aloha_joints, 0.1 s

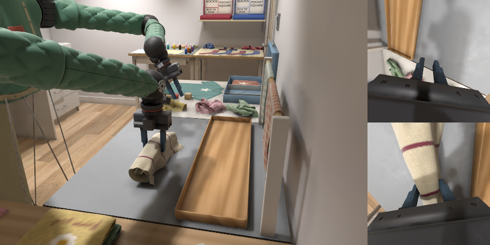R joints 89 51 -111 114 -100 70 -17, 677 -227 62, 0 1 -100, 99 -12 0, 49. L joints 79 43 -93 121 -127 78 -14, 711 93 141, 42 -5 -90, -90 10 -43, 23. Torso joints 716. Base. Camera 875 -1063 494, -11 92 -38, 99 12 -1
[1.374, 0.754, -1.616, 2.119, -2.224, 1.363, -0.239, 0.21, 1.556, 0.885, -1.934, 1.998, -1.747, 1.228, -0.302, 0.44, 0.716, 0.000, 0.000, 0.000]

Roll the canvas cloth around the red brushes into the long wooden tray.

[1.375, 0.754, -1.615, 2.120, -2.223, 1.364, -0.239, 0.21, 1.577, 0.889, -1.931, 1.981, -1.724, 1.244, -0.329, 0.42, 0.715, 0.000, 0.000, 0.000]
